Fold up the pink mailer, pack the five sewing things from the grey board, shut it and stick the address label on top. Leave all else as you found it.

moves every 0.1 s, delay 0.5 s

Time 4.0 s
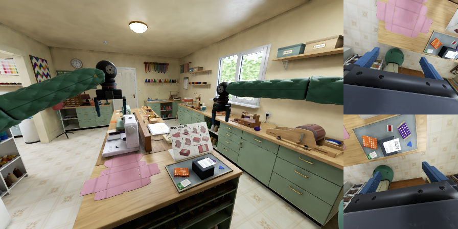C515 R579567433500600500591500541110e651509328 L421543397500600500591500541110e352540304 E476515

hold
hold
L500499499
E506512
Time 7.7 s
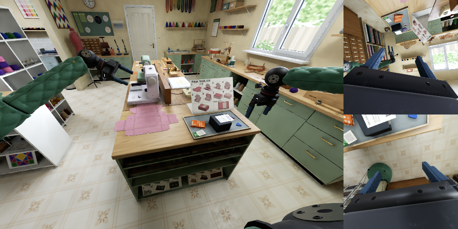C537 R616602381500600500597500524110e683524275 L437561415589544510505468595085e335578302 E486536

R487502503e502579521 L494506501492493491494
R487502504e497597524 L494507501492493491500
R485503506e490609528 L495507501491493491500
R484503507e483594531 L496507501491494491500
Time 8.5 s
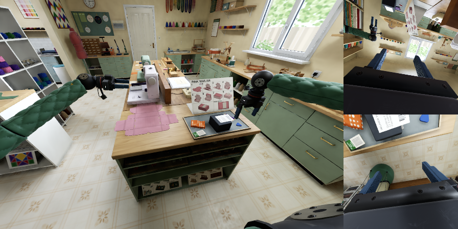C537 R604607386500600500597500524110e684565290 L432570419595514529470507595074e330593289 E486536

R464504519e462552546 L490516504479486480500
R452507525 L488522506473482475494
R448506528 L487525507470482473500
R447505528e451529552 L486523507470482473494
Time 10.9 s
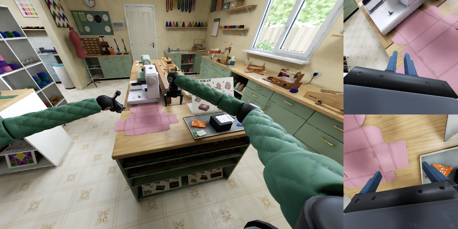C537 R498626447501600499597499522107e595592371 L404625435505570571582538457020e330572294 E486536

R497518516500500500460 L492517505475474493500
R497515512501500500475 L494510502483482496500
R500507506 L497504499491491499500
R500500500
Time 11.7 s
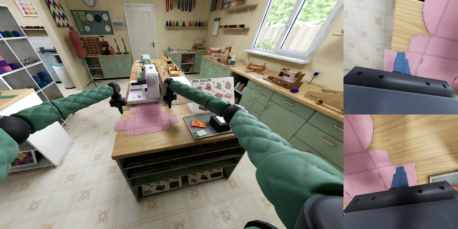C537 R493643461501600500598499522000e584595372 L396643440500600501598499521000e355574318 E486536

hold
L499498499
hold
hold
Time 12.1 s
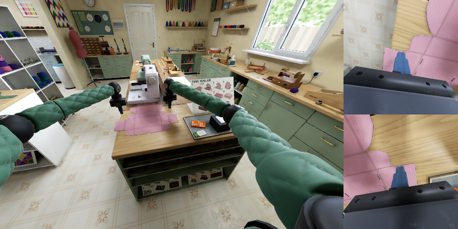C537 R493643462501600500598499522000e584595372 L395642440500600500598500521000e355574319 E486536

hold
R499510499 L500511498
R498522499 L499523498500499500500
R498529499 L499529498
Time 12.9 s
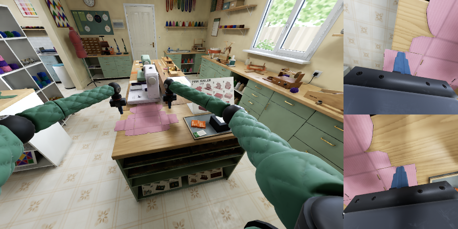C537 R493644462501600500598499522000e583596372 L395644440500600500598500521000e355575319 E486536

R502500492 L502500491
R503498487 L503499487
R504498483e503502499 L504499483
R504499479 L505499479
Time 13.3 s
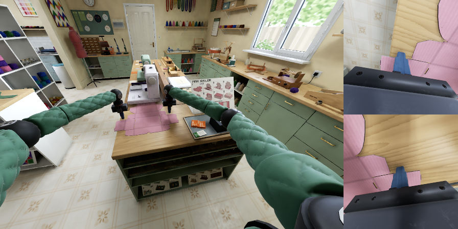C537 R492656462500600500598500522000e582601370 L395656440500600500598500522000e356581319 E486536

R505498476 L505499476
R505499474 L505499475
R505499474 L505499475e493502493
R506499474 L505499475
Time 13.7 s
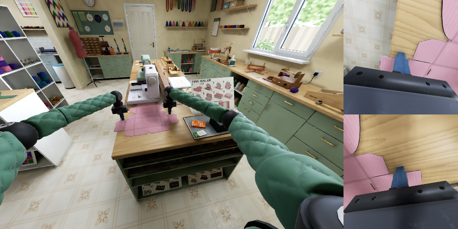C537 R493658459500600500598500522000e585603369 L395658437500600500598500522000e354581317 E486536

R506498475499501500500 L506499474500501499500
R506499475 L506499474
R505499474 L506500474
R505499474 L506499475
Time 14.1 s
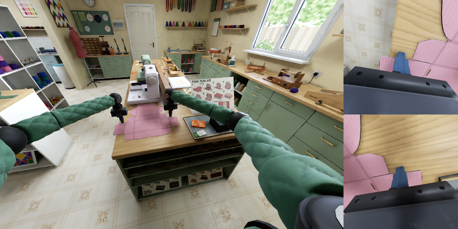C537 R495658450500600501598500522000e592604367 L397658428500600500598500522000e348582312 E486536

R505499474e508502496 L505499475
R506499475 L505500475
R506499475 L505500475e495501494
R505499474 L505500474
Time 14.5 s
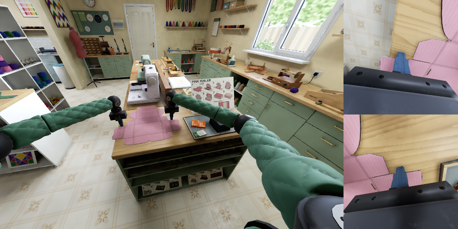C537 R497657439500600500598500521000e600606364 L399658418500600501598500521000e341581305 E486536

R505499474 L506500474
R505499474 L506500474
R506498475 L506500474
R506499474 L505500473
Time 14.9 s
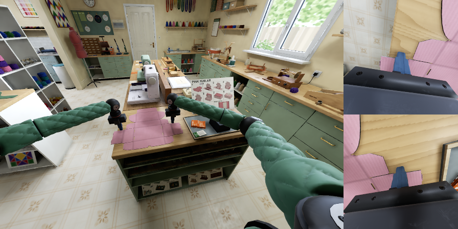C537 R500658428500600500598500521000e608608360 L402658407500600501598500521000e335582299 E486536

R505499475 L505500474
R505499474 L506500474e496500494
R505499475 L506500475
R505499478 L505500477
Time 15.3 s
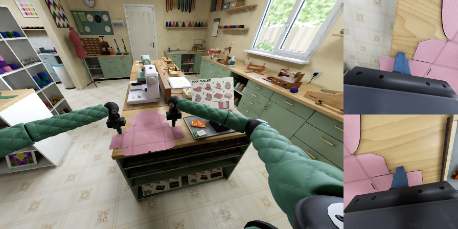C537 R502658419500600500598500521000e613609358 L404658398500600501598500521000e332581295 E486536

R504499482 L503500482
R502499489 L502500489
L502500495
L501500498
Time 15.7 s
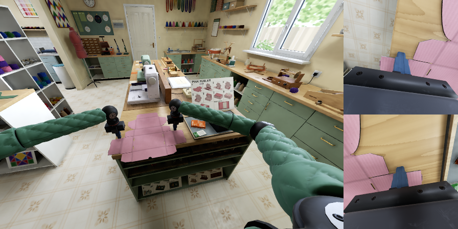C537 R504658408500600500598500521000e619610354 L406658387500600501598500521000e328581289 E486536

hold
R500496499501500500500 L501498499499499499500
R498482499506500501500e500493503 L500486503494492494500
R496469497511500502500e503487504 L499474509489485489500
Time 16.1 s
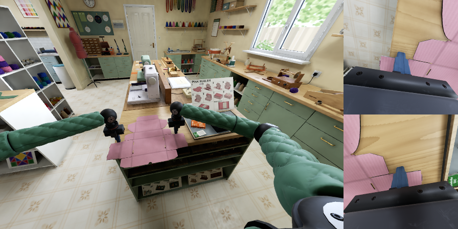C537 R505658401500600500598500521000e622611352 L407658381500600501598500521000e325581286 E486536

R493469493512500503500e502492502 L497471517487481486500
R490479488511500502514e499500501 L497479522487481486500
R482488479512500502509e494505502 L496487529487481486500
R475493470514500503521 L496493534487480485500
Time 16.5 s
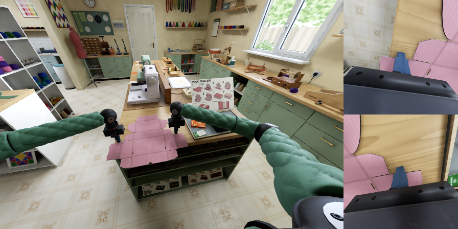C537 R505658401500600500598500521000e622610352 L408658380501600500598499522000e325581285 E486536

R469496462516500504500 L496497537487480485500
R467496459517500504531 L495499537487481486500
R466497455517500503500 L495498538487480486500
R466498455517500503523e468520507 L495499539487480485500e529517529
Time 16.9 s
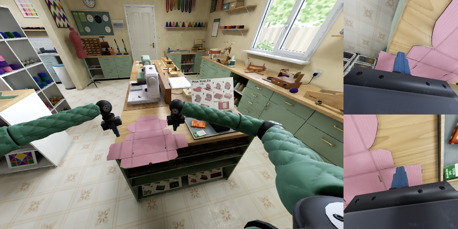C537 R502647399497599516598500521000e624607353 L407649387521597485588488546000e327581289 E486536

R466498457517500504500e464520508 L496499538487481486500e532515528
R465498457517500504517e459522507 L496499539487480486500e534517530
R466499456517500504500e455524506 L498500539487480486500e537518530
R467500458516500503517e454523504 L500501538487480486500e539518531
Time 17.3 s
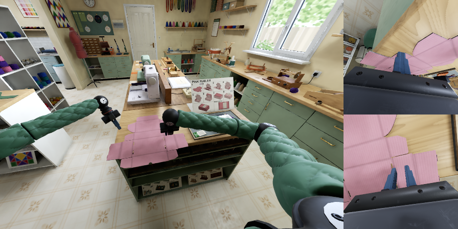C537 R490645384492592538598500521033e619612353 L405647402546586477568483572000e334587296 E486536

R474505467512500503500e463519501 L507504535489484489500e543515532
R482510477509500502509 L516508531492488492500e546513532
R489520485506500501500 L530514528496493495500e551512534
R492527490 L537517524499496498500
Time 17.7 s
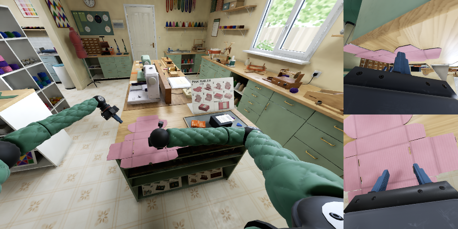C537 R476644366488580559598500521073e604620356 L402647419570568478541488591000e345593306 E486536

R496522495501499501500 L528511514
R498513498
R500507500501500500500
R500507499 L502498498500500500500
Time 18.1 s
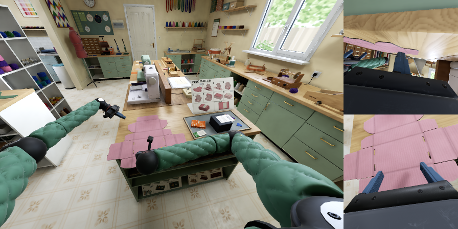C537 R465647352485567573598500520100e589629357 L405649434584552486517499599000e359598316 E486536

L515499497
R501501500 L529500496
R501500500 L535500495
R501498500 L533500495
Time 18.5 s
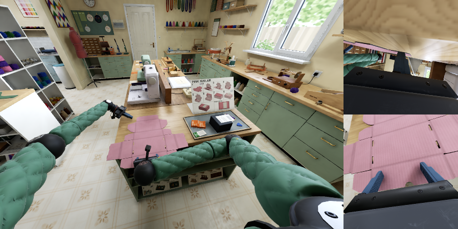C537 R462656349484564575598500521100e586633354 L414654441586550488514500599000e368601322 E486536

R501487500e499492506 L521499496
R500476502e497488509 L508498498
R499477504e498489507
R498486507e500493504
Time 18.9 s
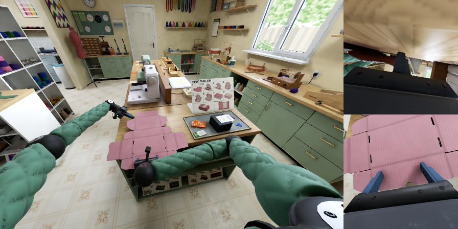C537 R462658350484564575598500521100e587634354 L422654441586550488514500599000e368603322 E486536

R497493517e503492504
R495496527e505490505
R494497535e506488506
R493498537e505488506
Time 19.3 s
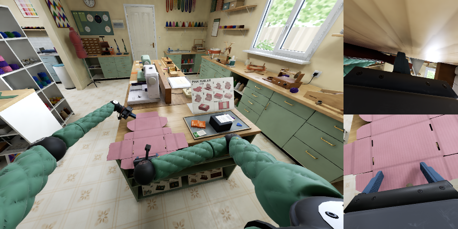C537 R462653350484564575598500521100e585632356 L429655440586550488514500599000e368604321 E486536

R495500527
R497503514
R499508505
R500512503
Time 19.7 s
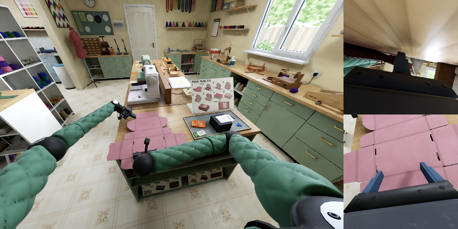C537 R460650357484564575598500521100e586629358 L429655440586550488514500599000e369604321 E486536

R500513502
R500511502
R500510501
R500512501e501502499
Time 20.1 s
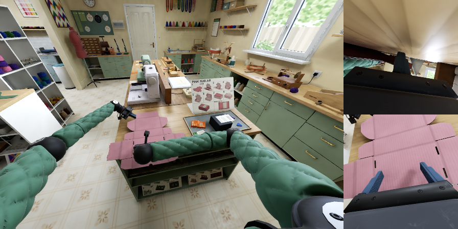C537 R458651369484564575598500521100e587626359 L429655440586550488514500599000e368604321 E486536

R501513501
hold
R501513501497500499500
hold
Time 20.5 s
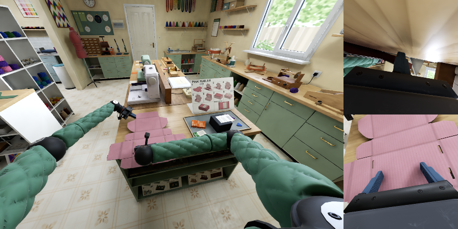C537 R457655370484564575598500521100e588628358 L429655440586550488514500599000e368604321 E486536

hold
L503473495500503498500e503489507
L504449490499506496500e497480505
R502513499 L505437483499508495500e493480503
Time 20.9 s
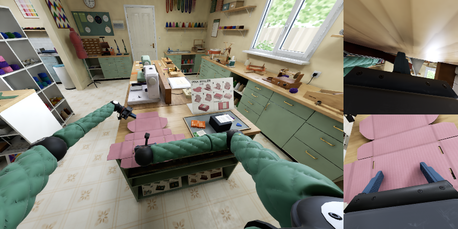C537 R457655372484562577598500521100e588627359 L428655441586550488514500599000e369605323 E486536

L506441476497510495500e494486501
L505445468495514493500e498489503
L504450463493517491500e502493504
L503461464492517491500e505497504
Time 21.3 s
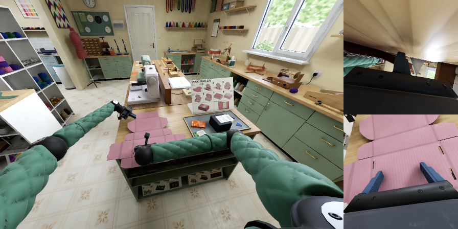C537 R457655371484562577598500521100e588627359 L429648439587548485517500599000e366600322 E486536

L502473467493515492500e506501504
L502486473495511494500
L502499478497507496500
L502517477498505498500
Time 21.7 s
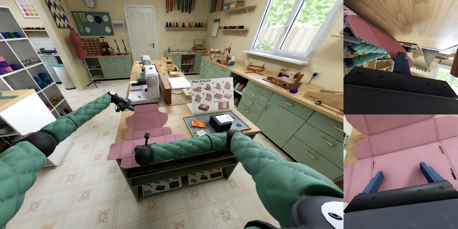C537 R457655372483562577598500521100e588627359 L431628431587541472530502595000e362596321 E486536

L502530474498504499500
L504543469
L506548466e492526482
L506548463500501500500e490524480
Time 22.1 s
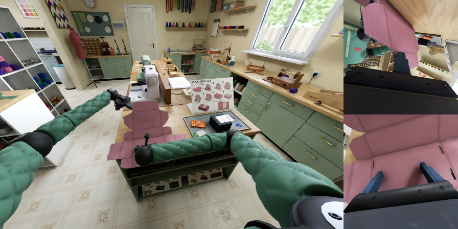C537 R457656371484562577598500521100e588627359 L432616417583529452549506587000e360596320 E486536

L507542462501501500500e489521479
L508524466506499503500e484513478
L507501474511497506500e478499477
L506493475511495509500e475491478
